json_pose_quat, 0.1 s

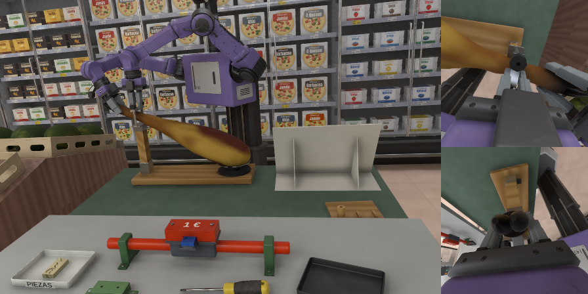R 511 -161 1128, -29 40 -87, -82 -58 1, 51. L 468 -94 1141, 2 -2 -100, 53 -85 3, 19. Base. Camera 1244 1258 1383, -65 -70 -29, -71 69 -9
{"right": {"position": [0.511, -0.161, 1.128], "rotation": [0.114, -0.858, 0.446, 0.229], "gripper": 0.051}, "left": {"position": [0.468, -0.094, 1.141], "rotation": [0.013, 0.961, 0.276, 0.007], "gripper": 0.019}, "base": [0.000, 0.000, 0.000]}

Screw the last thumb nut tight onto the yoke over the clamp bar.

{"right": {"position": [0.502, -0.148, 1.127], "rotation": [0.123, -0.860, 0.440, 0.229], "gripper": 0.041}, "left": {"position": [0.465, -0.089, 1.140], "rotation": [0.018, 0.971, 0.238, 0.006], "gripper": 0.000}}
